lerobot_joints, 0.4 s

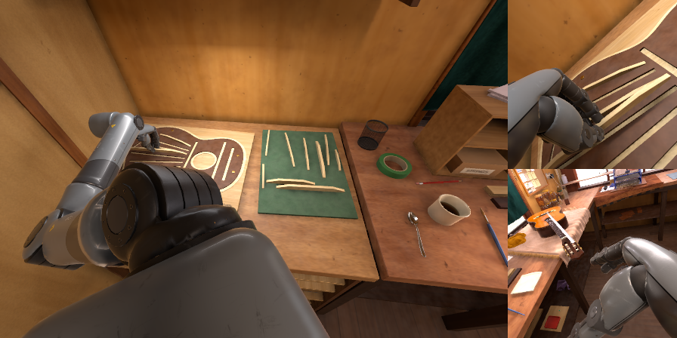R joints -40 60 64 119 -85 63 -129, 416 -426 1245, 47 60 -65, 77 -64 -3, 96, tips 17 -13 122, 29 106 123, 6 107 125, -18 107 121. L joints -48 30 63 91 62 -54 -12, 15 790 926, 1 6 -100, -60 -80 -5, 2, tips 17 -37 123, 24 -56 125, 6 -55 125, -14 -43 56. Torso joints 725. Base. Head 62 48. Camera 86 70 1478, 31 59 -75, 89 -46 0
{"right_j1.pos": -40.1, "right_j2.pos": 60.1, "right_j3.pos": 63.7, "right_j4.pos": 118.5, "right_j5.pos": -84.6, "right_j6.pos": 62.6, "right_j7.pos": -129.1, "right_grip.pos": 100, "right_thumb_x.pos": 16.8, "right_thumb_y.pos": -12.7, "right_thumb_z.pos": 121.9, "right_index_x.pos": 29.1, "right_index_y.pos": 106.0, "right_index_z.pos": 123.5, "right_middle_x.pos": 5.6, "right_middle_y.pos": 107.0, "right_middle_z.pos": 124.6, "right_ring_x.pos": -18.0, "right_ring_y.pos": 106.8, "right_ring_z.pos": 121.1, "left_j1.pos": -48.3, "left_j2.pos": 29.6, "left_j3.pos": 63.2, "left_j4.pos": 91.1, "left_j5.pos": 62.2, "left_j6.pos": -54.3, "left_j7.pos": -11.8, "left_grip.pos": 2, "left_thumb_x.pos": 17.0, "left_thumb_y.pos": -36.7, "left_thumb_z.pos": 123.2, "left_index_x.pos": 24.3, "left_index_y.pos": -55.8, "left_index_z.pos": 125.0, "left_middle_x.pos": 5.6, "left_middle_y.pos": -54.7, "left_middle_z.pos": 124.6, "left_ring_x.pos": -13.6, "left_ring_y.pos": -43.3, "left_ring_z.pos": 56.1, "t1.pos": 725.1, "forward.pos": 0.0, "left.pos": 0.0, "turn_left.pos": 0.0, "pan.pos": 62.5, "tilt.pos": 48.3}

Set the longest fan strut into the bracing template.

{"right_j1.pos": -40.1, "right_j2.pos": 60.2, "right_j3.pos": 63.7, "right_j4.pos": 118.5, "right_j5.pos": -84.6, "right_j6.pos": 62.6, "right_j7.pos": -129.1, "right_grip.pos": 100, "right_thumb_x.pos": 16.8, "right_thumb_y.pos": -12.7, "right_thumb_z.pos": 121.9, "right_index_x.pos": 29.1, "right_index_y.pos": 105.9, "right_index_z.pos": 123.5, "right_middle_x.pos": 5.6, "right_middle_y.pos": 107.0, "right_middle_z.pos": 124.6, "right_ring_x.pos": -18.0, "right_ring_y.pos": 106.8, "right_ring_z.pos": 121.1, "left_j1.pos": -47.8, "left_j2.pos": 29.3, "left_j3.pos": 62.5, "left_j4.pos": 90.5, "left_j5.pos": 61.6, "left_j6.pos": -53.5, "left_j7.pos": -12.3, "left_grip.pos": 0, "left_thumb_x.pos": 18.6, "left_thumb_y.pos": -48.8, "left_thumb_z.pos": 119.0, "left_index_x.pos": 23.7, "left_index_y.pos": -48.8, "left_index_z.pos": 122.2, "left_middle_x.pos": 5.6, "left_middle_y.pos": -48.1, "left_middle_z.pos": 121.5, "left_ring_x.pos": -13.4, "left_ring_y.pos": -43.4, "left_ring_z.pos": 56.1, "t1.pos": 725.1, "forward.pos": 0.0, "left.pos": 0.0, "turn_left.pos": 0.0, "pan.pos": 62.5, "tilt.pos": 48.3}
